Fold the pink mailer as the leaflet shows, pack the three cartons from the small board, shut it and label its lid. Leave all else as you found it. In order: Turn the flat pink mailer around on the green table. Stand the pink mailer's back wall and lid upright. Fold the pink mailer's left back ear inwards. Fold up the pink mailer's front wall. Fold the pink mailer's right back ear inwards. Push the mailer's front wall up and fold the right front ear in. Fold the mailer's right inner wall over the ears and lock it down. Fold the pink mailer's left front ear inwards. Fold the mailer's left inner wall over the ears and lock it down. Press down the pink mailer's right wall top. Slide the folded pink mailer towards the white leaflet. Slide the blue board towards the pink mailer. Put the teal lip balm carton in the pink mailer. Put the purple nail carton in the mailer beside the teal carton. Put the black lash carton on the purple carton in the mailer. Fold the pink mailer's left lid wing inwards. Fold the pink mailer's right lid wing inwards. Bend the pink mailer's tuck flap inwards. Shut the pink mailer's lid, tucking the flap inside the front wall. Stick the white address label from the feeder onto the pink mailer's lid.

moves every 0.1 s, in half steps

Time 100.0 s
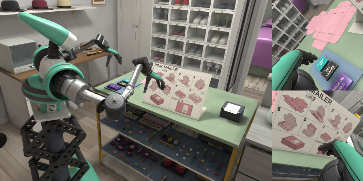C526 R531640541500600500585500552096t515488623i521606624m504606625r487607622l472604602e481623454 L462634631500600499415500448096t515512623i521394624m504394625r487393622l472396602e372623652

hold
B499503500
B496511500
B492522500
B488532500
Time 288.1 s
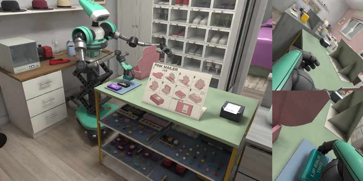C526 R490669663501600500580499439074t515503625i523592625m506592626r491541557l479541552e392656675 L576644748455521413411500546060t515491625i521416625m504416625r488415622l473413609e497635829

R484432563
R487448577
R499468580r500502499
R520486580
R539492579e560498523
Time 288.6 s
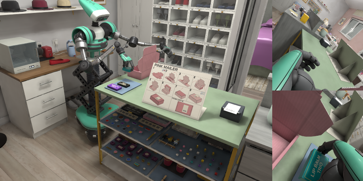C526 R488658679501600500580499439074t515503625i523592625m506592625r490542556l478542551e400656678 L576644748455521413411500546060t515491625i521416625m504416625r488415622l473413609e497635829

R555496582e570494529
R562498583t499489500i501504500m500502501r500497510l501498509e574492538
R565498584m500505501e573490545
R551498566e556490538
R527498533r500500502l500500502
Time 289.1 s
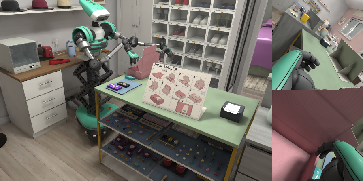C526 R502657700500600500580500440059t515511625i523585626m506585626r490540565l479539559e417654687 L576644748455521413411500546060t515491625i521416625m504416625r488415622l473413609e497635829

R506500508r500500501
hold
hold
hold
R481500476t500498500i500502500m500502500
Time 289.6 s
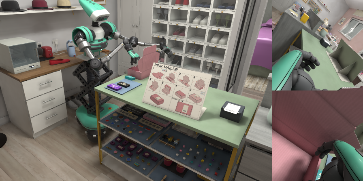C526 R504657702501600500580500439063t515508625i524586626m506586626r490540566l479539560e418654688 L576644748455521413411500546060t515491625i521416625m504416625r488415622l473413609e497635829

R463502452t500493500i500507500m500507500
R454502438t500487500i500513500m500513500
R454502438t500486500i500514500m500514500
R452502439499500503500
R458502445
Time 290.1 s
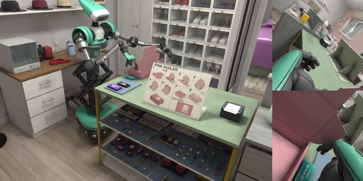C526 R494658688500600500580500440094t515493624i524602626m506601626r490540566l479539560e406656681 L576644748455521413411500546060t515491625i521416625m504416625r488415622l473413609e497635829

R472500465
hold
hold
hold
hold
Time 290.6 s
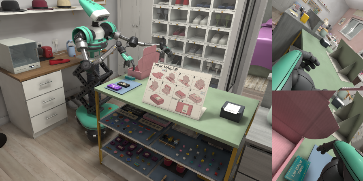C526 R490658684500600500580500440095t515492624i524602625m506602626r490540566l479539560e402656679 L576644748455521413411500546060t515491625i521416625m504416625r488415622l473413609e497635829

R512538510489502508500
R522574520477502517500
R521588518478502518500
R512576510486500512500
R502564504493500504500
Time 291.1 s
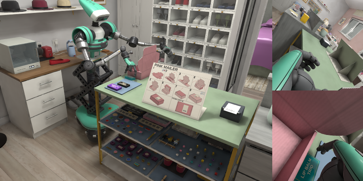C526 R494672686490599488579501438095t515492624i524602625m506602626r490540566l479539560e404658682 L576644748455521413411500546060t515491625i521416625m504416625r488415622l473413609e497635829

R498552501e482508500
R497540499
R499528498500500500500
R498514501
hold
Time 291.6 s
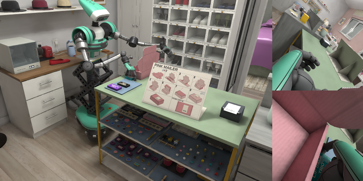C526 R494683686489598486579500438095t515492624i524602625m506602626r490540566l479539560e401660682 L576644748455521413411500546060t515491625i521416625m504416625r488415622l473413609e497635829

hold
R500500500
Rt500504501i500499500m500498500
Rt500510501i500493500m500492500
R500498500t500513500i500489500m500489500
Ri500489500m500489500
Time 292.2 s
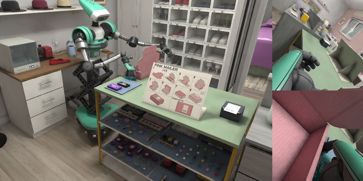C526 R494683686489598486579500438077t515501625i524594626m506594626r490540566l479539560e401660682 L576644748455521413411500546060t515491625i521416625m504416625r488415622l473413609e497635829

Rt500508500i500490500m500489500
Rt500504501i500500501m500499500
Rt501516501i500497500m500496499r500500497l500500498
Rt501527500i499493501m500492499
Rt501527499i499488501m500488499r500500497l501500497
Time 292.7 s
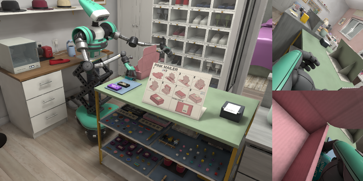C526 R494683686489598486579500438074t515504625i524593626m506593625r490540564l479539558e401660682 L576644748455521413411500546060t515491625i521416625m504416625r488415622l473413609e497635829

Rt501526498i499486500m500486498r500500497
Rr500500497l501500497
Rm500486499r500500497
Rr500500497l500500498
Rr500501497l500500498
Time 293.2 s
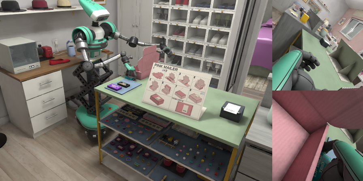C526 R494683686489598486579500438074t515503625i524592625m506592625r490540560l479540554e401660682 L576644748455521413411500546060t515491625i521416625m504416625r488415622l473413609e497635829

R500496500
R496480497r500501498l500501498
R494460494
R494444494502500499500
R497438495505500497500t500526498r499501499l500501499
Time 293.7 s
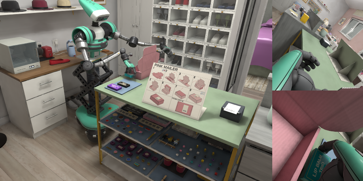C526 R493676685489598486579500438074t515503625i524592625m506592625r490541557l479540552e402658681 L576644748455521413411500546060t515491625i521416625m504416625r488415622l473413609e497635829

R500428496513498491500
R500424496519498485500
R503434501518500486500r500502499l500501499
R510452515512500489500
R532470544508500494500
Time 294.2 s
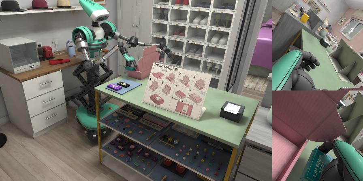C526 R495659687500600499579500439074t515503625i524592625m506592625r490543556l478542551e405656680 L576644748455521413411500546060t515491625i521416625m504416625r488415622l473413609e497635829

R551482570
R560490584
R563494584
R565500584e565472533
R567504584e563454516
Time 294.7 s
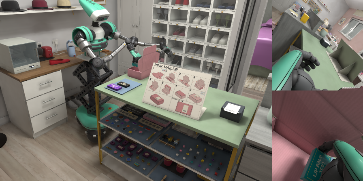C526 R510658708499600500579500439074t515503625i524592625m506592625r490543556l478542551e422652691 L576644748455521413411500546060t515491625i521416625m504416625r488415622l473413609e497635829

R568506582e562442510
R565508576t502526499i499488501e559440514
R559510564e551448519
R548514552e537468528
R535522536
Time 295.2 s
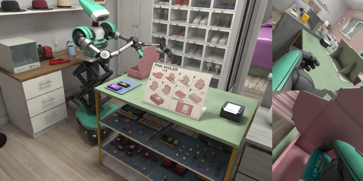C526 R525661726499600500579501439074t515504625i524592626m506592625r490543556l478542551e436639696 L576644748455521413411500546060t515491625i521416625m504416625r488415622l473413609e497635829

R523534522
R515554510
R510568506
R507568505
R505558504
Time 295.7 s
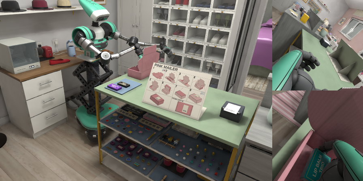C526 R529675728499600500579501439074t515504625i524592626m506592625r490543556l478542551e436643701 L576644748455521413411500546060t515491625i521416625m504416625r488415622l473413609e497635829

R501544502499500498500
R498534501
R499526498
R500520500
hold
